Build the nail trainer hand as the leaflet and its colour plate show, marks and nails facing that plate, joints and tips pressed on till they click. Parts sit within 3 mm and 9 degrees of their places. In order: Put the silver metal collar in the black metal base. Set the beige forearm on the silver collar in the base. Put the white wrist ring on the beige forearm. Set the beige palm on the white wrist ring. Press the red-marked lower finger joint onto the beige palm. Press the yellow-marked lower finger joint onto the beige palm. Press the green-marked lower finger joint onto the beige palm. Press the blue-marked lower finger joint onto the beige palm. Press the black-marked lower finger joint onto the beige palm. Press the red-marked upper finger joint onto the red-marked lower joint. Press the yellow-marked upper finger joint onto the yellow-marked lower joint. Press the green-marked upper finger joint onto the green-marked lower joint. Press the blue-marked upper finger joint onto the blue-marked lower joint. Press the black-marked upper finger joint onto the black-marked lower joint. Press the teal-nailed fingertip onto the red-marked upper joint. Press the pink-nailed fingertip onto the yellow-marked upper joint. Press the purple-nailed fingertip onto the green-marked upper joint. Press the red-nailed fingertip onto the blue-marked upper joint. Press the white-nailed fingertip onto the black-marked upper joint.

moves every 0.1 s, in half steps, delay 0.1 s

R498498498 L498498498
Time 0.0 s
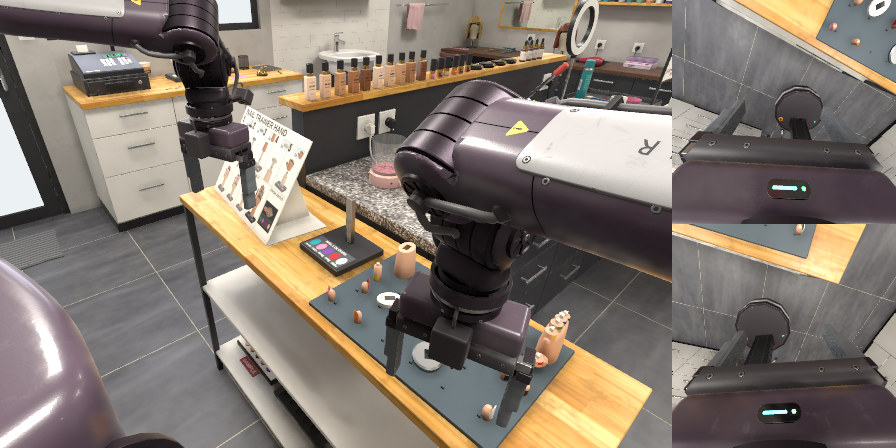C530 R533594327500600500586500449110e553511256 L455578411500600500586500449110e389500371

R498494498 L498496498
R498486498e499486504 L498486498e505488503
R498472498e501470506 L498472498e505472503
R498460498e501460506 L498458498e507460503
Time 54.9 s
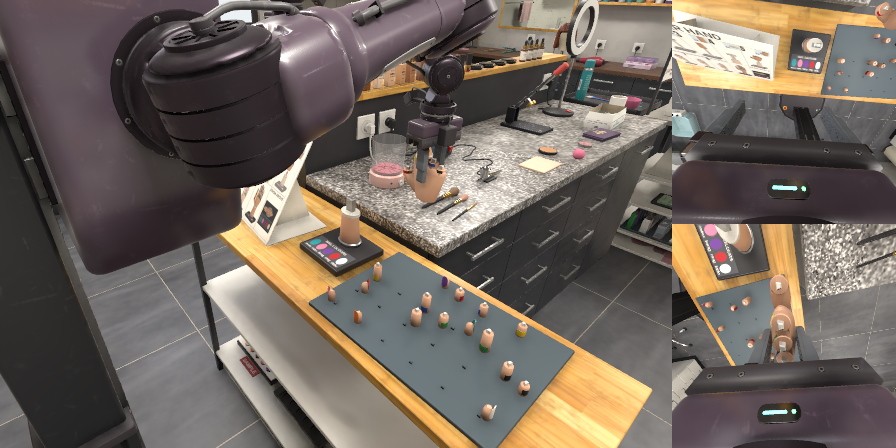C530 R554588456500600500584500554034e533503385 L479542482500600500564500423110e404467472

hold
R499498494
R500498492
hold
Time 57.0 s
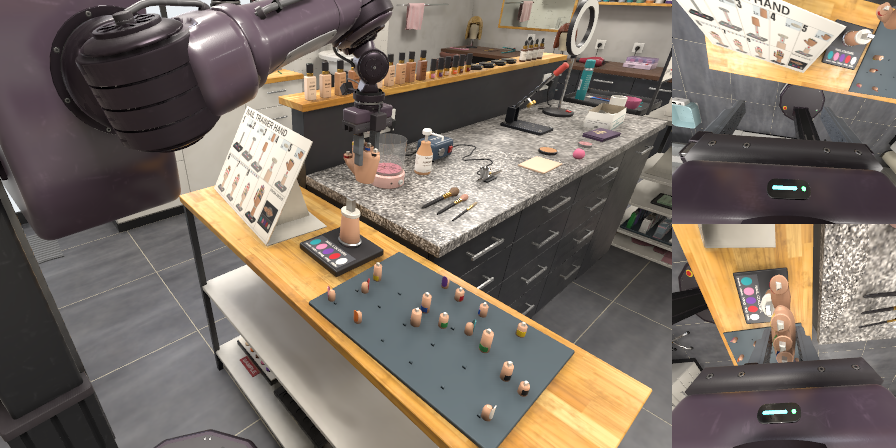C530 R522589481499600500579500562034e506503409 L445542500499600500570501429110e369467485

hold
hold
hold
hold
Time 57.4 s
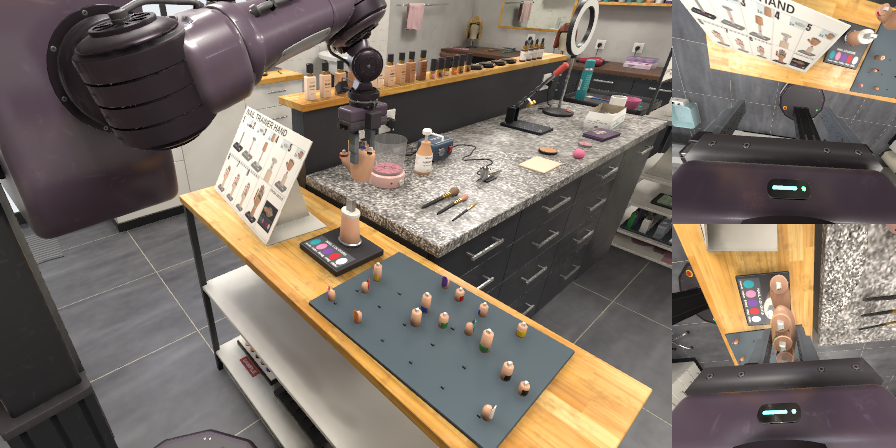C530 R519588482500600500579500562034e505503409 L442543502500600500571500429110e368467485

hold
R501514494
R497528495
R497528495
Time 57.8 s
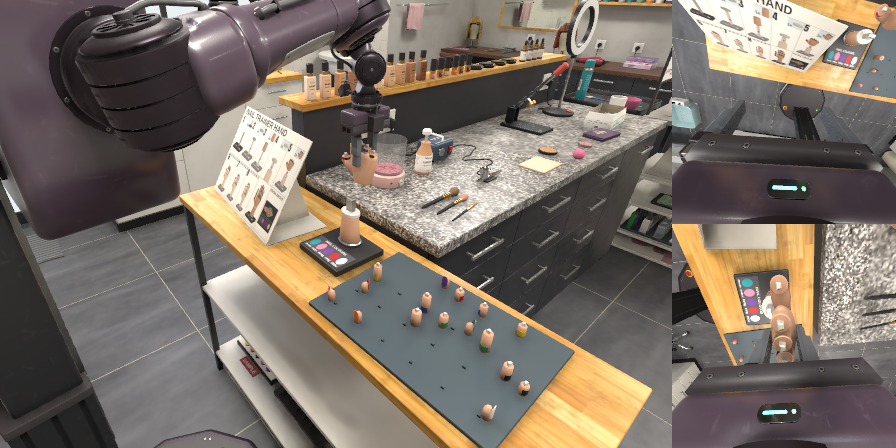C530 R520592482500600500579500562034e506505409 L443542501500600500570500429110e369467485

R499520496
R499510496 L499498496
hold
hold
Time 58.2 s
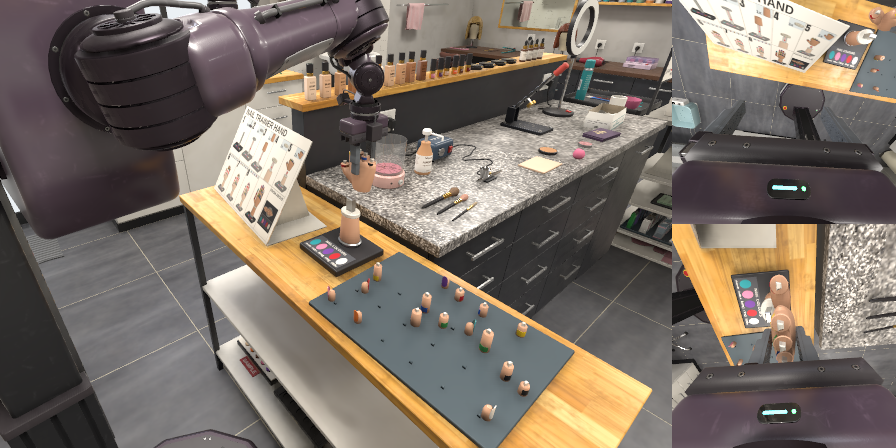C530 R520595482500600500579500562034e506507410 L442542501500600500570500429110e369467485

hold
hold
R499498494
R492498489
R480500482
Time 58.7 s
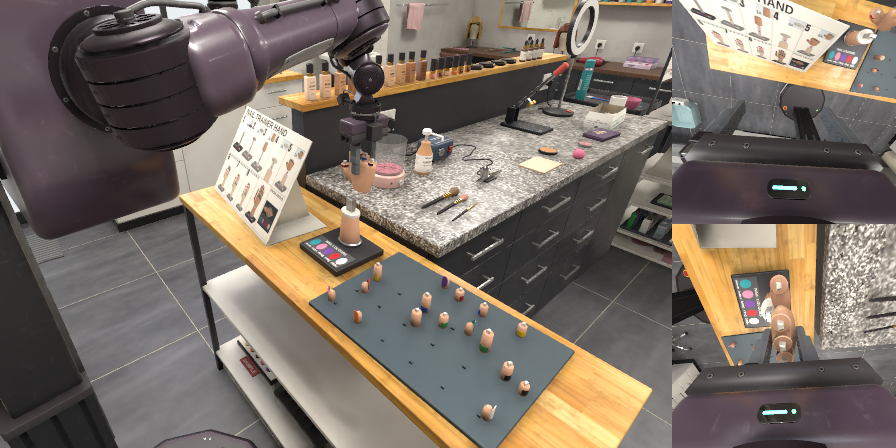C530 R519595481500600500579500562034e507507409 L442542501500600500570500429110e369467485

R471502478
R473506477
R480510484
R490512490
